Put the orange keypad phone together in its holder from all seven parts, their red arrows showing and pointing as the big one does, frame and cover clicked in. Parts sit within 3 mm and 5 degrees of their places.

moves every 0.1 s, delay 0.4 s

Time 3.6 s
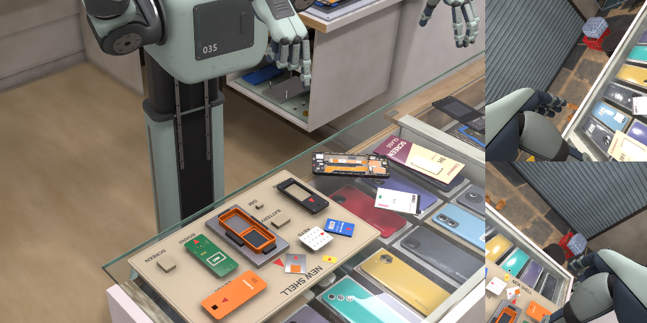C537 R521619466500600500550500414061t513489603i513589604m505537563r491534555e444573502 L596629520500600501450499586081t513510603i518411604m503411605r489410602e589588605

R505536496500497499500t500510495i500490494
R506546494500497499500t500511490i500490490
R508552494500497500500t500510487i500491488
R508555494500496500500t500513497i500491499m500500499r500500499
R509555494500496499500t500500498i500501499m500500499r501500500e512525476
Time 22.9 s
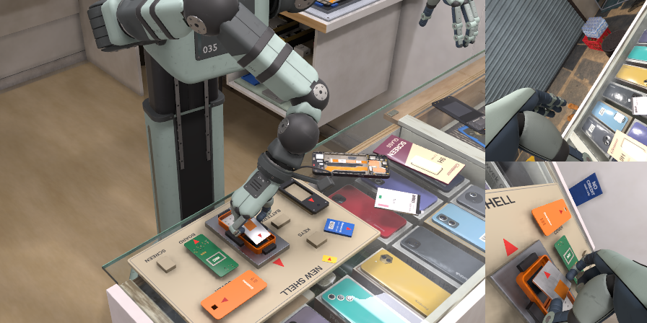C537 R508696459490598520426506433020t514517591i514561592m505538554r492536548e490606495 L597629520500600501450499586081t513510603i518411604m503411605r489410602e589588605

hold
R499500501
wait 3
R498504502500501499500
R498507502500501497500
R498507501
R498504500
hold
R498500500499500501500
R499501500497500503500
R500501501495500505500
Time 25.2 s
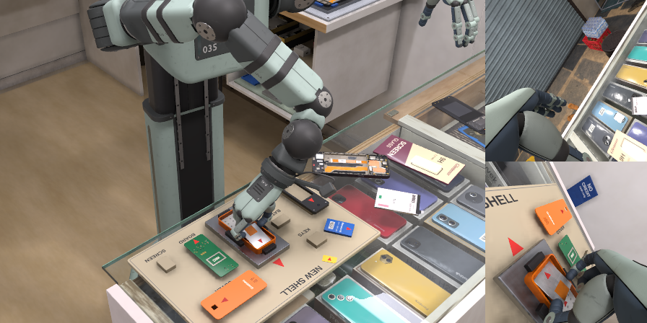C537 R508699459487598514425500434020t513517591i514561592m505538554r492536548e493610497 L597629520500600501450499586081t513510603i518411604m503411605r489410602e589588605

hold
Rt500496500i500504500
Ri500503500
hold
R498498501t500500501
R498496501t500502500
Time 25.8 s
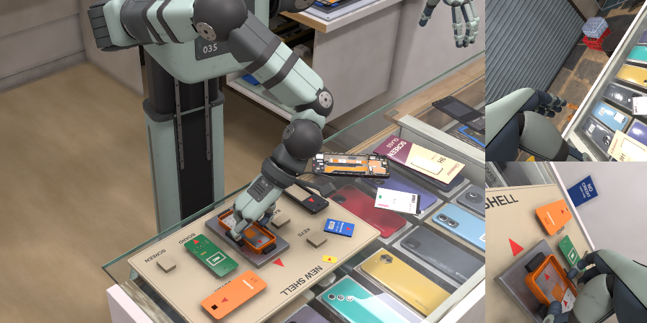C537 R508699459487598514425500434025t513513590i513563591m505538554r492536548e493610497 L597629520500600501450499586081t513510603i518411604m503411605r489410602e589588605

R499492500m500500502r500499501
R499490500i500499500m500499504r500499504
Rt500501500m500499506r500499505
Rm500499506r500499505
Rr500499504
R498499500m500500503
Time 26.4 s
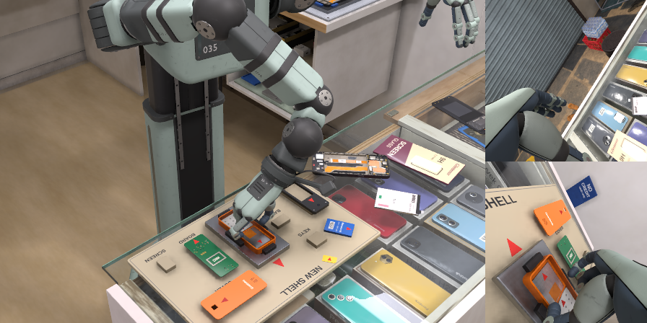C537 R508697458487598514425500434026t514513591i514566591m505538555r492535548e493608497 L597629520500600501450499586081t513510603i518411604m503411605r489410602e589588605

R498499500500499500500t499498500i499502501
R498497501500490499500t499496500i499505500
R497496501499480499500
R495495500499472498500i500503500
R493495498499467498500
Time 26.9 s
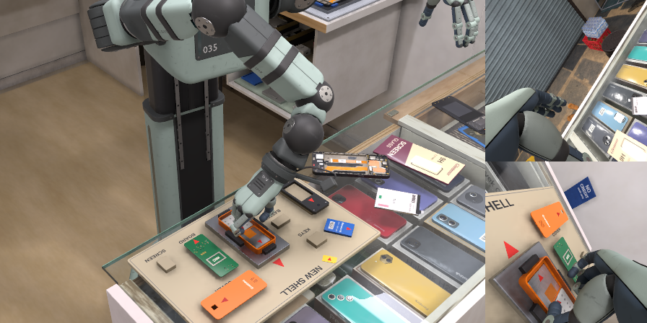C537 R508696458487598514425500434025t513513591i514565591m505536562r492533555e493608497 L597629520500600501450499586081t513510603i518411604m503411605r489410602e589588605

R492496497499465497500
R491497497500465497500
R491498497500465497500
R491498496500465497500
R491499496500465497500
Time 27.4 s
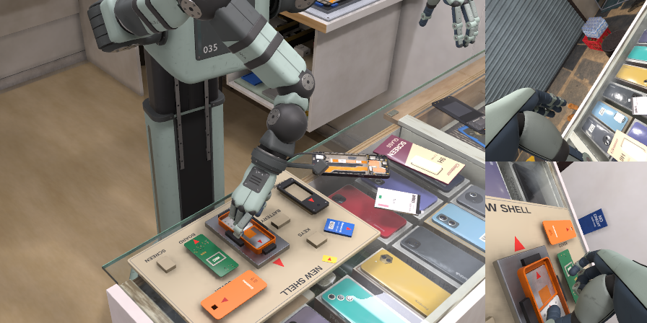C537 R507694457484599506461499408031t513510591i513570592m505536562r492533555e484596496 L597629520500600501450499586081t513510603i518411604m503411605r489410602e589588605

R491499496501465497500
R490499496501465497500
R490499496501465497500
R491499496501465498500
R491499496501465498500
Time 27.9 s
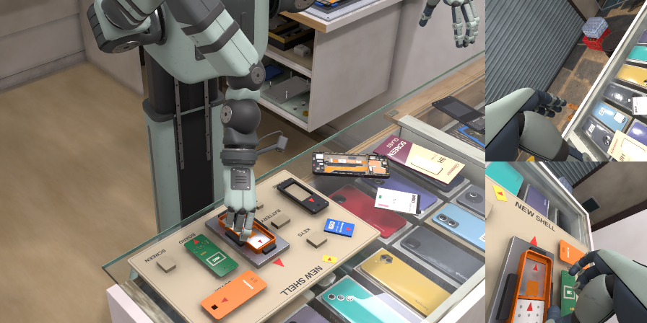C537 R503694455488599497523500403031t513509591i513570592m505536562r492533555e466588491 L597629520500600501450499586081t513510603i518411604m503411605r489410602e589588605

R492499495501464498500
R492499495502464498500
R492499495502464498500
R491500495502464498500
R491501495502464499500
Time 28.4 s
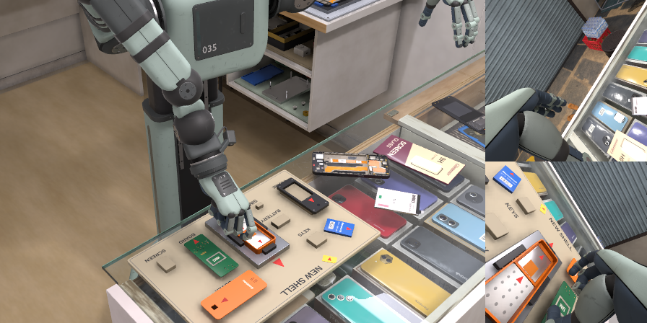C537 R498694452494600493576500435031t513509591i513570592m505536562r492533555e438590483 L597629520500600501450499586081t513510603i518411604m503411605r489410602e589588605

R491501495502464500500
R492503496502464500500
R492505496502465500500
R492507496502465500500
R493509497502466500500
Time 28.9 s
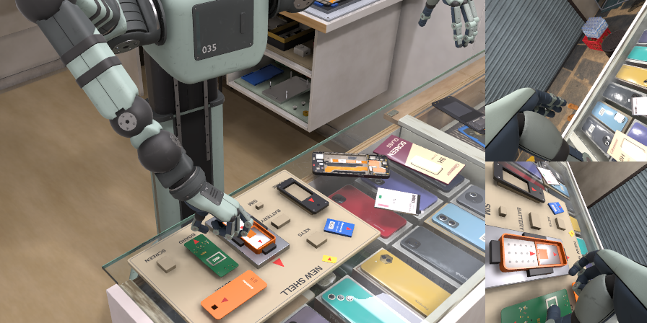C537 R494694449500600495600500494031t513509591i513570592m505536562r492533555e428597480 L596629520500600501450499586081t513510603i518411604m503411605r489410602e589588605

R495511499502471501500
R498510500501477501500
R499506501501487500500
hold
R499500501500500500500
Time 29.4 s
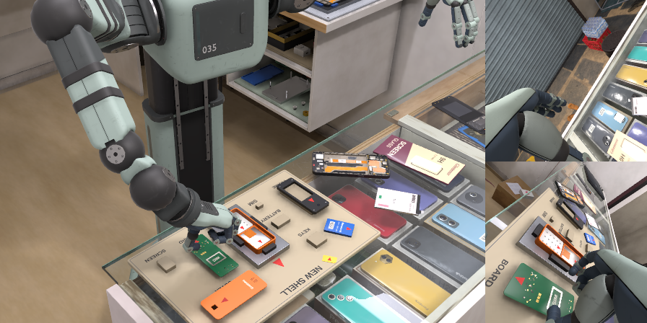C537 R490697446501600499587500549031t513509591i513570592m505536562r492533555e435604475 L596629520500600501450499586081t513510603i518411604m503411605r489410602e589588605

R499499501
R499500501
R499505500499500500500
R499509500498500500500
R499509500498500500500
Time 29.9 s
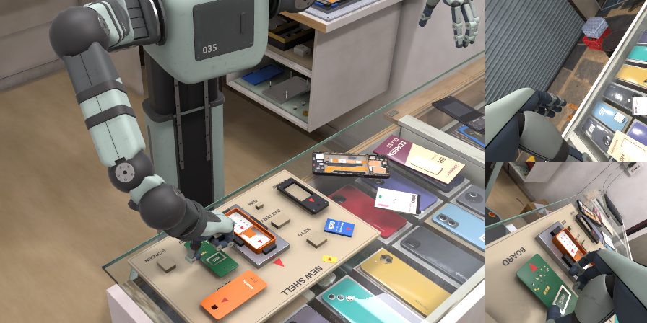C537 R490700446501600501574499567031t513509591i513570592m505536562r492533555e441608473 L596629520500600501450499586081t513510603i518411604m503411605r489410602e589588605

R500506501
hold
R500501501
Rt500502500i500498500
Rt501505500i500495500
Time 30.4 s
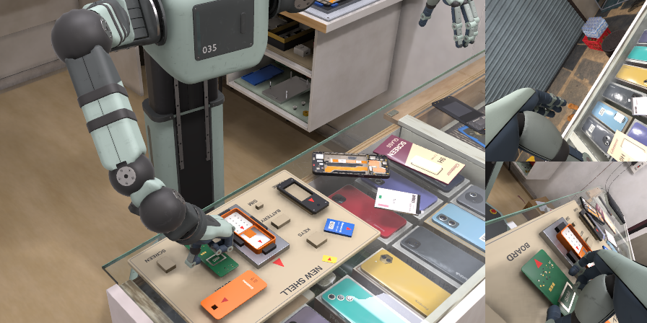C537 R490704446500600499574501567031t513509591i513570592m505536562r492533555e442610472 L597629520500600501450499586081t513510603i518411604m503411605r489410602e589588605

hold
Rt501505500i501495500
R499499501t500502500i500499500
Rt500501499i501497499m500500499
R499499501t500503499i500496499m500500497r500500498
